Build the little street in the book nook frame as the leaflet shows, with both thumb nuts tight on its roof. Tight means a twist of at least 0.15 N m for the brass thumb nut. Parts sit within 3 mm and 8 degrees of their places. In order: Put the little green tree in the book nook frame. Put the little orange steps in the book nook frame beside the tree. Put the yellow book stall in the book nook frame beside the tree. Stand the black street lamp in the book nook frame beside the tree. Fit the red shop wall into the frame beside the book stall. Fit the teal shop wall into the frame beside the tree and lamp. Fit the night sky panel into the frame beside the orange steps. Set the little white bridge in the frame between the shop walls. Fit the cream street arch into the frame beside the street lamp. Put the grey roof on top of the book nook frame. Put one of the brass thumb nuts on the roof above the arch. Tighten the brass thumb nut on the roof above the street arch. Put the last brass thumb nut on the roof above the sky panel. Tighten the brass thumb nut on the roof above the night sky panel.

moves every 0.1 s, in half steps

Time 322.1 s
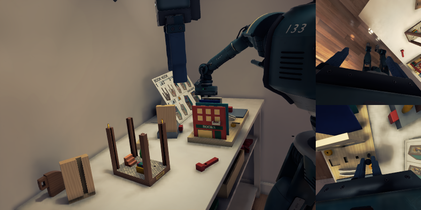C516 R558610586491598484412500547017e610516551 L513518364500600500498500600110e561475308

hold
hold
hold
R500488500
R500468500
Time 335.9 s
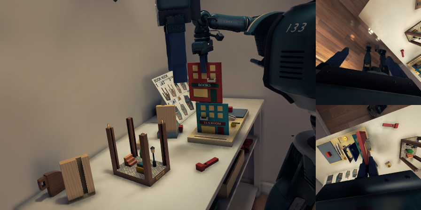C516 R549545530500600501440501420005e619509548 L513518364500600500498500600110e561475308

R415460440500590500500
R407482434500596500500
R413492434500594502500
R419496438500588502500e378528487 Le500500502
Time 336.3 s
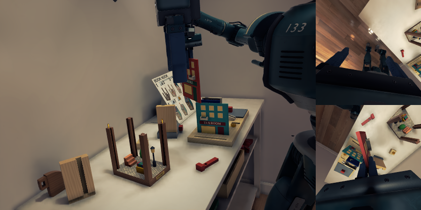C516 R533540519501600501406502465005e589515551 L513518364500600500498500600110e561475308

R423496442500586502500e394508480 Le502500502
R419494440500590502500e399496470
R415494436500594502500e401490462
R412496432500598500500e409470458 Le502498500
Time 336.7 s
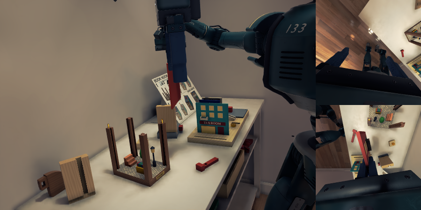C516 R514538504501600500407501537005e567516546 L513517364500600500498500600110e561475308

R411494434502598500500e423448456
R411492436502598502500e425448448
R411494434502598502500e429452442
R411496434500598502500e429462434
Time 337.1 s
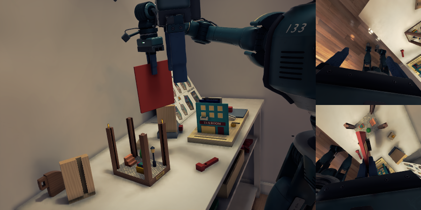C516 R495537490502600500455500589005e550506534 L513518364500600500498500600110e561475308

R411494436500598502500e432472428
R411494436500598502500
R413494436500596502500
R419496438500590502500
